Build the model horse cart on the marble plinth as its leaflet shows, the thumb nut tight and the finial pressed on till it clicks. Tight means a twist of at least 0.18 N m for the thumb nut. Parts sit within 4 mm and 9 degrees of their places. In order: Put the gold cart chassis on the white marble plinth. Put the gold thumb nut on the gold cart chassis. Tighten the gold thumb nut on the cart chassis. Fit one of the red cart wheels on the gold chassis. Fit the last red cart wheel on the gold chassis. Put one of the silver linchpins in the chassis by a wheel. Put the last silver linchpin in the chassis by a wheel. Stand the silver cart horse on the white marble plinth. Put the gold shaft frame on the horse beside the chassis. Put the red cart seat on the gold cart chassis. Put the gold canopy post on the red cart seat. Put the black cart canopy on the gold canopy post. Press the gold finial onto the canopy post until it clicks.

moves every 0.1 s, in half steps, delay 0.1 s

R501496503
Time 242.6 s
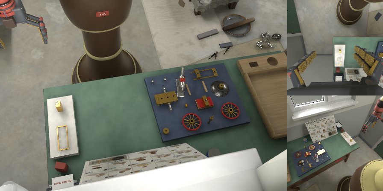C561 R405700412500600500597500526132e432553478

R513490502
R527480500500500500460
R555488499500508500460
R585510496500522500460
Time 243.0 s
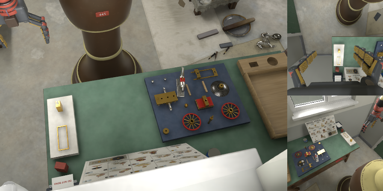C561 R408698411500600500597500525127e433552478

R606534494500536500460
R614542493500546500460
R613548495498548499460
R611548494498542499465
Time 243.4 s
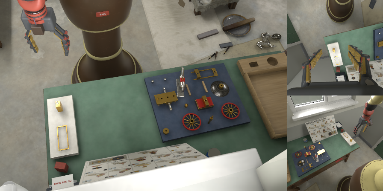C561 R433707409499600500600501494087e444554473

R610548496499538497500
R613548495499538497500
R613548495499538497500
R611550494499538497500
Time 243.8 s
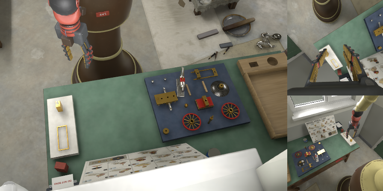C561 R454716407499600500595501469062e453559467

R611550494499538497500
R612550492499538497500
R612548492498536499500
R609548493498536499500
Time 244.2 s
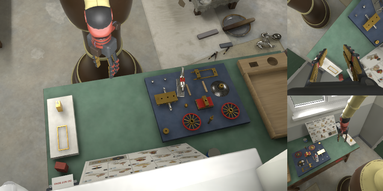C561 R481728405499600501581502442062e470569458

R609548493499538497500
R609550493499538497500
R609550493499538497500
R610550491497538496500
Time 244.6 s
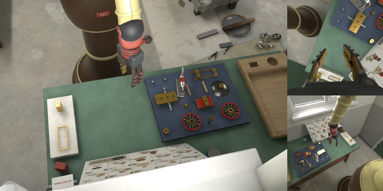C561 R504739403498600501562502422062e485579453

R610548491497544496500
R607550492499554497500
R603550492499550497500
R598552492499534497500
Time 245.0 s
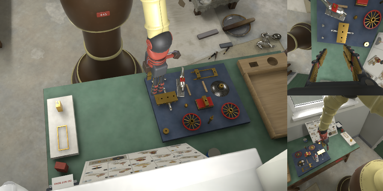C561 R527750401499600501532501405062e500592450

R580548494499516497500
R554542496
R526524498497502496500
R506508501
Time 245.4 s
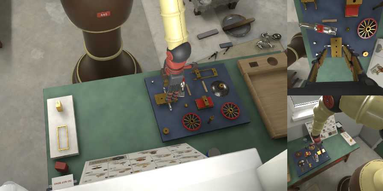C561 R540760400499600501525501403062e508602448

hold
hold
hold
R498498499
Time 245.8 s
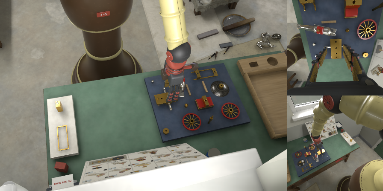C561 R540760400500600500524500403062e508602448

hold
R496494500
hold
hold
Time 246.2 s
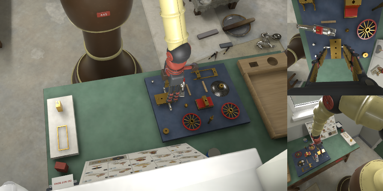C561 R540760400500600500524500403062e508602448

hold
R497498501
R499508497
R499518497
R498528499499500502500
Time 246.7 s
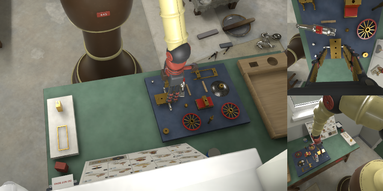C561 R540761399500600500524500403062e508604447

R498528499
R499526502
R497522501
R497510501
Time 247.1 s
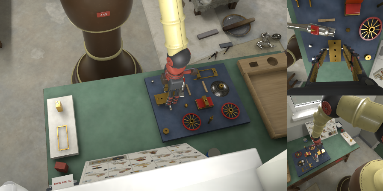C561 R540768399499600500524500403062e509609446

hold
hold
R496498503498500499473
R497498501
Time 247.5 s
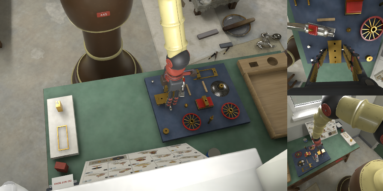C561 R540769399499600500524500403062e509610446

hold
hold
hold
hold
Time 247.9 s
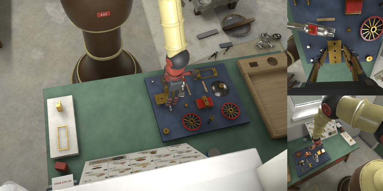C561 R540769399499600499524499403052e509610446

hold
hold
hold
hold
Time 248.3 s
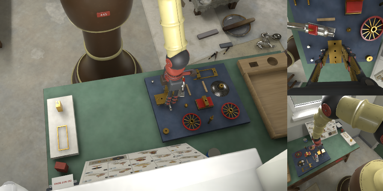C561 R540769399499600499524500403048e509610446

hold
hold
R499472502
R495446502
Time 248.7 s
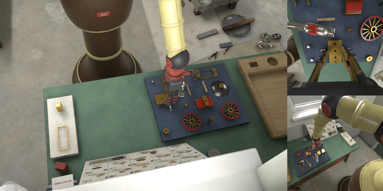C561 R540769399499600500524500403047e509609446

R481414497
R459398497500498500500
R432406492500486500500
R409430489502472501500
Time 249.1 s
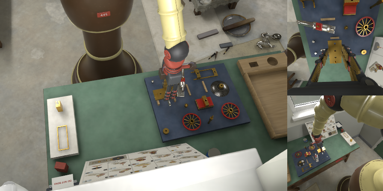C561 R535752398500600498526498403047e502593450

R392460487504456502500
R384476486502442501500
R379490486502442501500
R379492486499450502500
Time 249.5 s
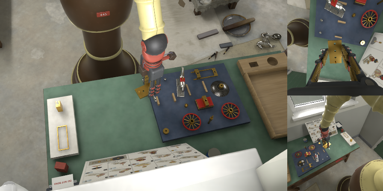C561 R512745396500600500557499418047e487586448

R378494487499454502500
R378492487499454502500
R377494486499454502500
R378494485499454502500
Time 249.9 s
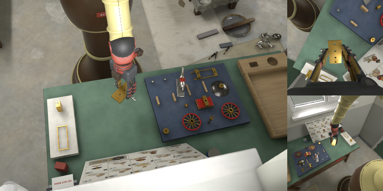C561 R487745393500600500582499442047e472585445

R378494485500454500500
R378496485500454500500
R378496485499456502500
R379494486499454502500
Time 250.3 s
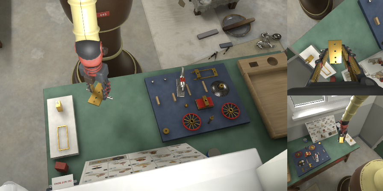C561 R464745390501600500595499469047e459585444

R384494486499442502500
R387500485499434502500
R392510487499450502500
R401518488499472502500
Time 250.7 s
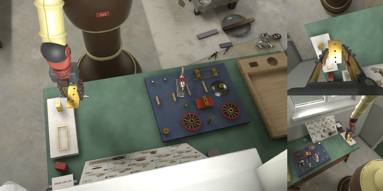C561 R436746386501600500599499515047e441588442

R430526491
R462528496
R487516500
R499502502
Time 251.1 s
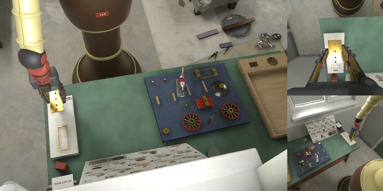C561 R423751384501600501598499522047e434593440

hold
hold
hold
hold
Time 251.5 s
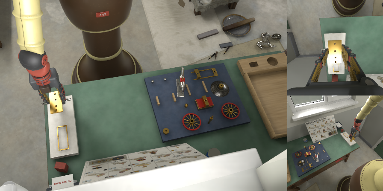C561 R423752384500600500598499522047e434594440

R504494502
R504492505
hold
hold
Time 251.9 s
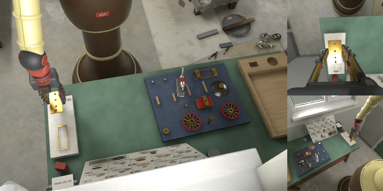C561 R423752385501600500598499522047e434593440

hold
hold
hold
R501494503498498499500
R503498504
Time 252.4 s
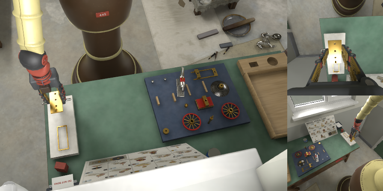C561 R423752385501600500598499522047e434593440

R503502504
R503504504
R501504503
R501504503
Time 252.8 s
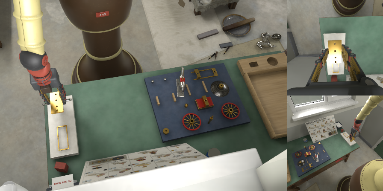C561 R423754385501600500597499522047e434594439

R501504503
R501504503
R501504503
R501504503
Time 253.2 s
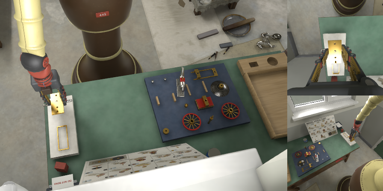C561 R423757385501600500597499523047e434597438

R501504503
R501504503
R501504503
R501504503
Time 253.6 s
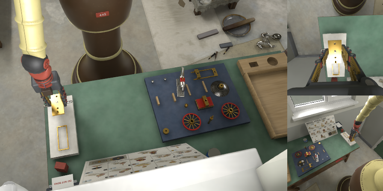C561 R423759385501600500597499522047e434598438

R501504503
R501494503
hold
hold
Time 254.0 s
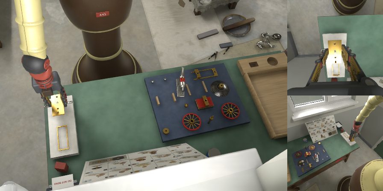C561 R423759385501600500597499523047e434599437

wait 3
R501494503500500500510
R502496501
hold
hold
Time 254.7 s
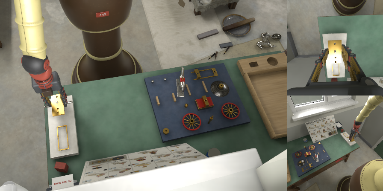C561 R423759385501600500597499523050e433599437

hold
hold
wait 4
R502496505
hold
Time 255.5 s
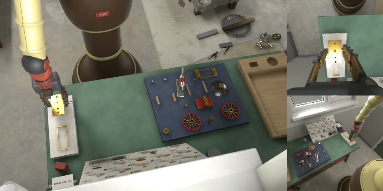C561 R423759385501600500597499523058e434599437

hold
R504492502
R508474502
R521456499500498500481
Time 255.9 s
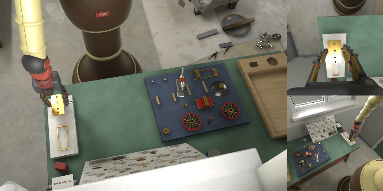C561 R424758385501600500597499522058e434599437

R556452491500490500500
R596462484500480500500
R618478480500464500500
R624490478500452500500
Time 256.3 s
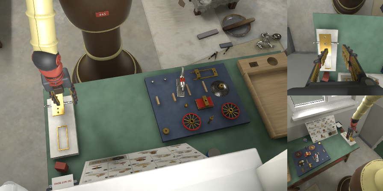C561 R441750381501600500593499537046e446592439

R622496477501452498500
R622496477501458498500
R622496477498460499500
R622496477498460499500
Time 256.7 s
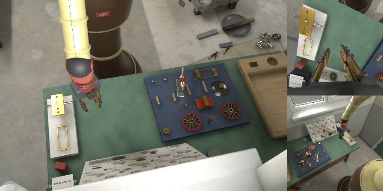C561 R467750376500600501576500565039e462594437

R622496477499462497500
R622498477499462497500
R620498476498462499500
R620496476498462499500
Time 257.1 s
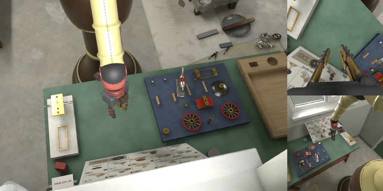C561 R493750370500600500555500583039e477599436

R620496476499460497500
R620498476499458497500
R617506477498450499500
R613518477498446499500
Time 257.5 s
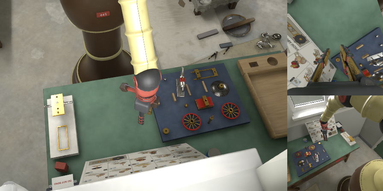C561 R516750366500600500531500595039e487604436

R602540480499464497500
R585558483499486497500
R550562490
R518550496
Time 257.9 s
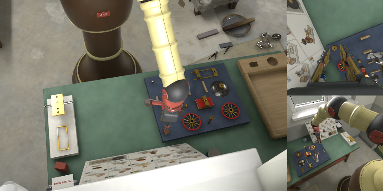C561 R538762361499600501509499600039e501624434

R499526502
R495506502
hold
hold
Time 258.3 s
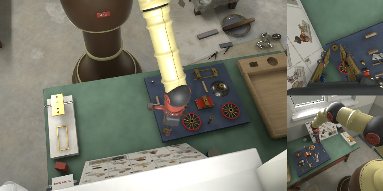C561 R538765361500600500509500600039e502627433

hold
hold
R495496502
R493496501
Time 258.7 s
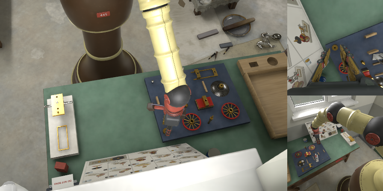C561 R538766361500600500510500600039e501627433

hold
hold
hold
R496510503
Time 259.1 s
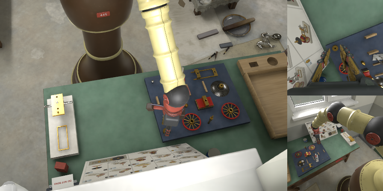C561 R537766361500600500510500600039e501627433

R496522503
R495530504
R496524503500500500500
R496514503
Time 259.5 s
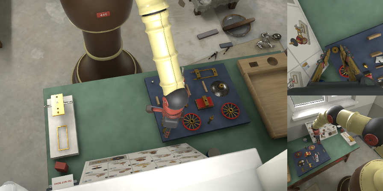C561 R537772361500600500510500600039e501632432

hold
hold
R496496503500500500474
hold
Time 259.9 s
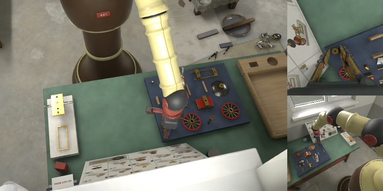C561 R537772361500600500510500600039e502633432

hold
hold
hold
hold
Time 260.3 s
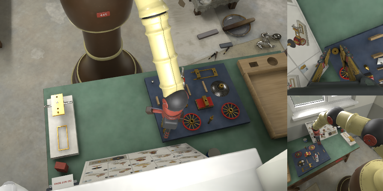C561 R537772361500600500510500600030e502633432

hold
hold
hold
hold
